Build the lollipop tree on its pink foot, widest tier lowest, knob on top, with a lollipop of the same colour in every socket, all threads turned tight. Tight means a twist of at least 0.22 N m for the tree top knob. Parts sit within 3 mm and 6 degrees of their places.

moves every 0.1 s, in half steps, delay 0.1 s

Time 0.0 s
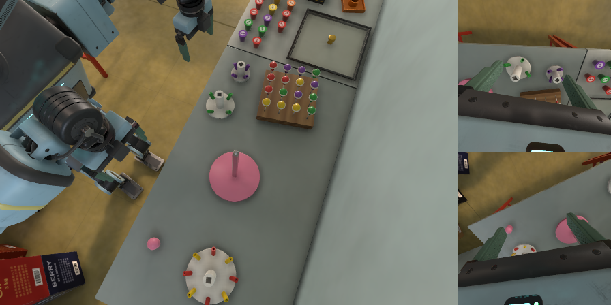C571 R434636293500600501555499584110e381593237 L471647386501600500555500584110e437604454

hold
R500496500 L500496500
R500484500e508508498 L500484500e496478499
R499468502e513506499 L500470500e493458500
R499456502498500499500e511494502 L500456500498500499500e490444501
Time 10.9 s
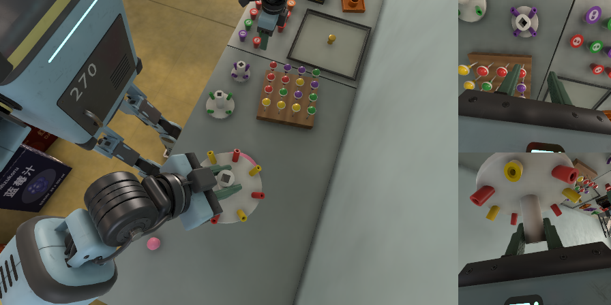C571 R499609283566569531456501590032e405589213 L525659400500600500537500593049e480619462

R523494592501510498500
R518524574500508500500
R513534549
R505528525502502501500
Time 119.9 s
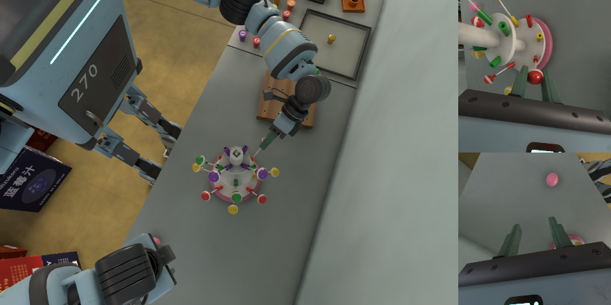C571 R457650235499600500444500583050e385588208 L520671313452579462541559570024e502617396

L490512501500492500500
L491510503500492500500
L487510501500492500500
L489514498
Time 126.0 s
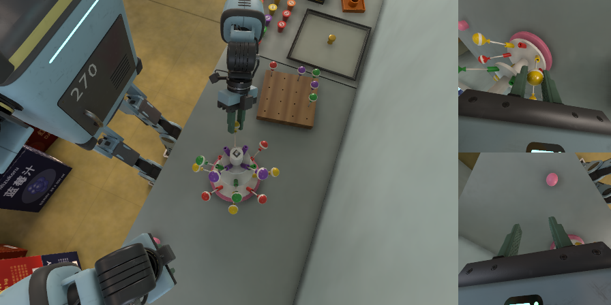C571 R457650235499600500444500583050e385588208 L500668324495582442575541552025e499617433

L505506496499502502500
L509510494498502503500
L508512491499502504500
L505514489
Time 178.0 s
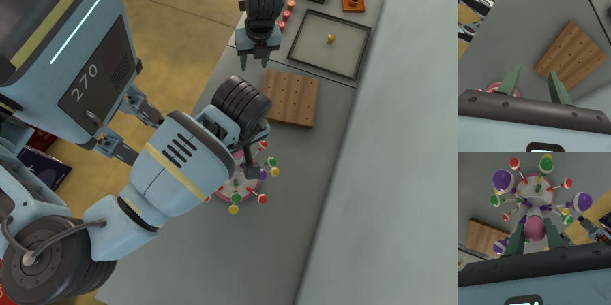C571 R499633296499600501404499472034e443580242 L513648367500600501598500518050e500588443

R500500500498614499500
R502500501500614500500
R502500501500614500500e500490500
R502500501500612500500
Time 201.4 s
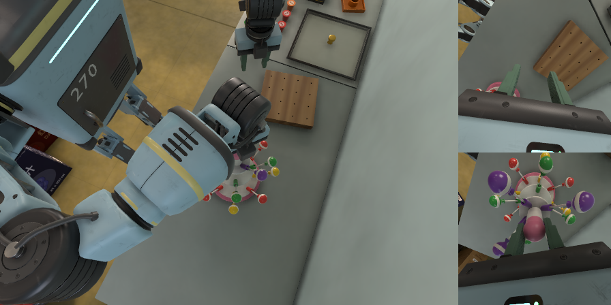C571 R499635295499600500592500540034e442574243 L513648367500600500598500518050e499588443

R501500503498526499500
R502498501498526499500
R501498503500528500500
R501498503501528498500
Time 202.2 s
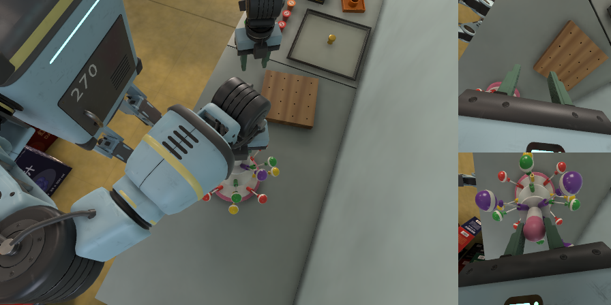C571 R499635295499600500600501501034e442573243 L513648367500600500598500518050e500588443

R502498501500528500500
R502498501501528498500
R502498501501526498500e499490502
R502498501500520500500
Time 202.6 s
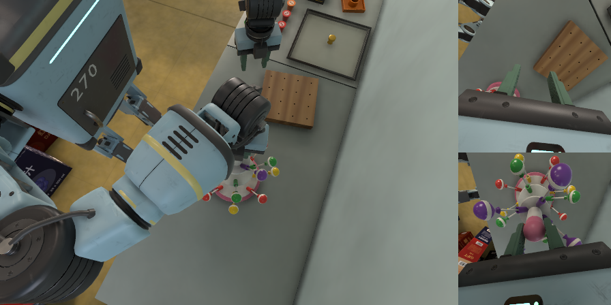C571 R499635295499600500598501482034e442572243 L513648367500600500598500518050e500588443

R500500500500500500500
hold
hold
hold
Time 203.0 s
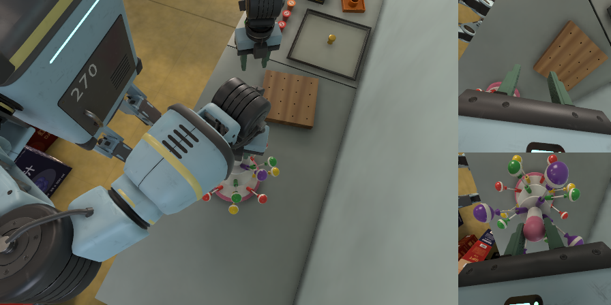C571 R499635295499600500598501481034e442572243 L513648367500600500598500518050e500588443

hold
R500500500500500500500
R500500500500510500500
R500500500500518500500
R500500500500516500500
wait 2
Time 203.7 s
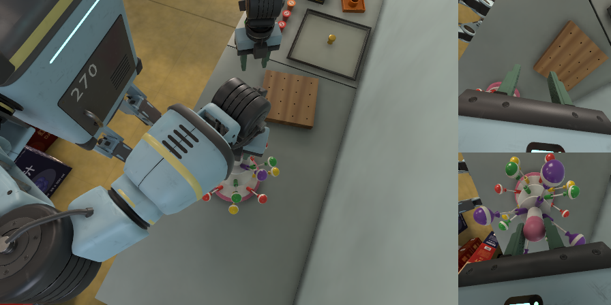C571 R499635295499600500597501474034e442572243 L513648367500600500598500518050e500588443

R500500500500504500514
hold
hold
hold
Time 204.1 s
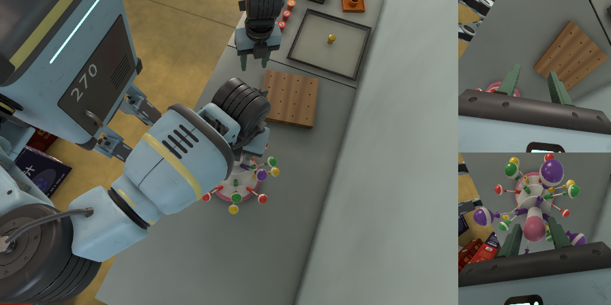C571 R499635295499600500596501473048e442572243 L513648367500600500598500518050e500588443

R500494500
R500472500
R495446497
R473442480
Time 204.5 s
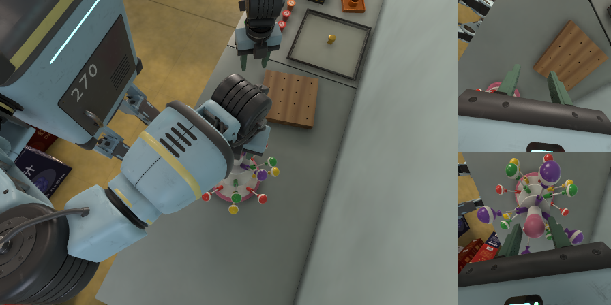C571 R498627295499600500596501473048e441569243 L513648367500600500598500518050e500588443

R447454460
R431468448
R428476446
R425482446e429488444
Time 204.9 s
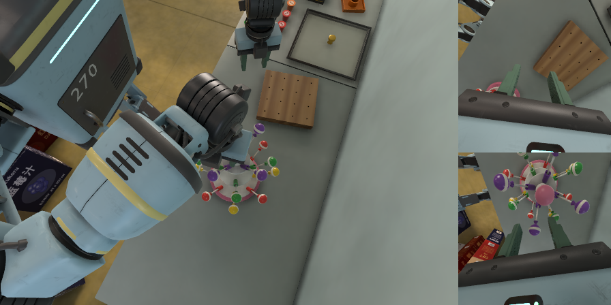C571 R484621284500600500596500472048e429566231 L513648367500600500598500518050e500588443

R429482448
R437484454
R450486463
R473494480
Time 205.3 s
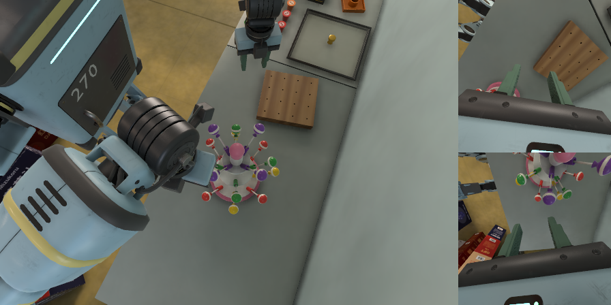C571 R472617274500600500596500472048e416565222 L513648367500600500598500518050e500588443

R492498495
hold
hold
hold
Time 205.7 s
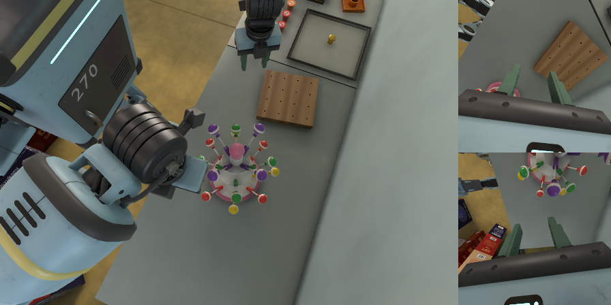C571 R471617274499600500596501473048e415565221 L513648367500600500598500518050e500588443

hold
hold
hold
hold
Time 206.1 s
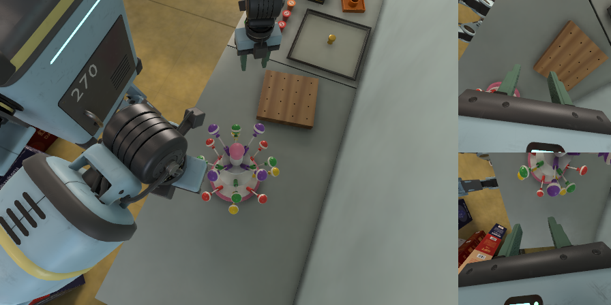C571 R471617274499600500596501472048e415565221 L513648367500600500598500518050e500588443

hold
hold
hold
hold
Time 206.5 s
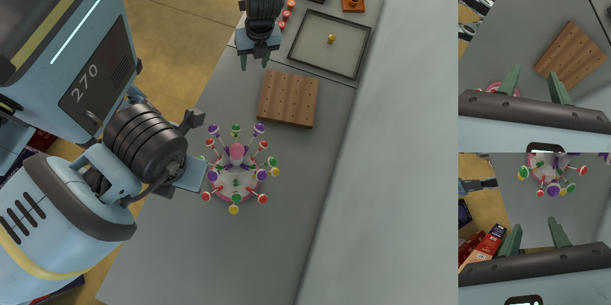C571 R471617274499600500596501472048e415565221 L513648367500600500598500518050e500588443

done
